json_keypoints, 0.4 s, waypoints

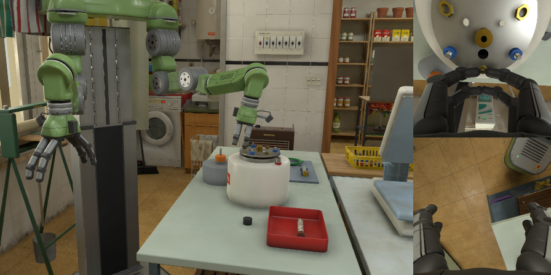R 511 -379 207, 0 -1 -100, -38 92 -1, 126, tips 19 -86 139, 18 86 140, -18 86 139, -18 -86 139. L 536 228 188, -14 -13 -98, 67 -74 0, 7, tips 18 12 131, 18 -11 131, -18 -6 130, -18 6 130. Base. Camera 1479 -674 503, -76 61 -21, 62 78 1
{"right": {"points": [510.8, -378.2, 326.7, 538.7, -446.5, 207.1, 482.9, -311.5, 206.2], "thumb": [18.6, -86.1, 139.1], "index": [18.4, 85.8, 139.5], "middle": [-18.4, 85.9, 139.3], "ring": [-18.4, -86.3, 139.2]}, "left": {"points": [553.6, 243.6, 306.0, 545.4, 217.9, 188.3, 527.2, 238.1, 188.3], "thumb": [18.1, 12.2, 131.0], "index": [18.4, -10.9, 131.0], "middle": [-18.4, -5.9, 129.9], "ring": [-18.4, 6.0, 130.1]}, "base": [0.0, 0.0, 0.000]}

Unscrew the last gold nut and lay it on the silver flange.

{"right": {"points": [511.0, -378.0, 326.6, 538.9, -446.4, 207.1, 483.1, -311.4, 206.1], "thumb": [18.6, -86.2, 139.5], "index": [18.4, 86.1, 139.3], "middle": [-18.4, 86.2, 138.8], "ring": [-18.4, -86.0, 138.8]}, "left": {"points": [553.4, 243.6, 300.6, 543.0, 220.6, 182.9, 529.6, 235.4, 182.9], "thumb": [18.1, 8.6, 128.9], "index": [18.4, -4.7, 127.4], "middle": [-18.4, -1.2, 127.5], "ring": [-18.4, 1.2, 127.7]}, "base": [0.1, 0.3, 0.000]}
